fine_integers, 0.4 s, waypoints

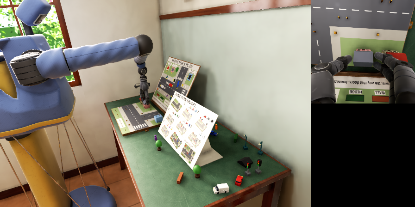R 694 244 81, -2 0 -100, -6 100 0, 62, tips 0 -43 177, 15 41 178, -15 41 178. Base. Camera 384 -1256 702, 23 89 -39, 95 -29 -10
69364,24356,8063,949,-31192,-13,6152,0,-4277,17658,1517,4117,17810,-1517,4133,17800,0,0,0

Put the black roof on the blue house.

69402,24206,10083,881,-31186,-16,6259,0,-4321,17661,1517,4202,17813,-1517,4116,17805,-1,-6,-4
